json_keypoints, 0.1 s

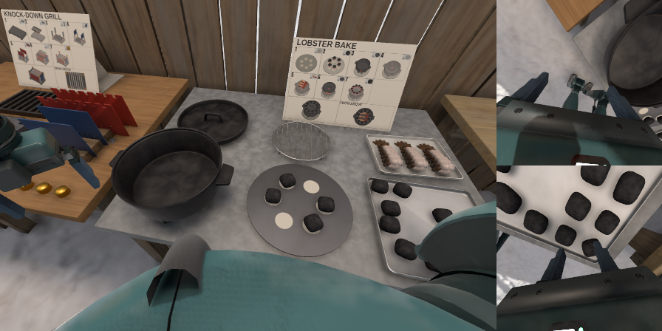R 103 -570 76, 0 0 -100, 24 -97 0, 54. L 391 267 208, 1 -1 -100, 29 -96 1, 110. Base. Camera 105 -19 526, 64 -16 -75, -25 -97 0
{"right": {"points": [103.8, -570.0, 196.4, 94.5, -533.9, 76.5, 112.4, -605.3, 76.2]}, "left": {"points": [390.3, 267.5, 327.9, 410.3, 204.7, 208.4, 372.4, 329.1, 207.5]}, "base": [0.0, 0.0, 0.000]}

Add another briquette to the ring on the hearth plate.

{"right": {"points": [89.4, -595.7, 189.7, 78.3, -559.6, 70.0, 97.7, -630.6, 69.4]}, "left": {"points": [390.6, 267.1, 327.9, 410.6, 204.4, 208.3, 372.7, 328.7, 207.5]}, "base": [0.0, -0.1, 0.000]}
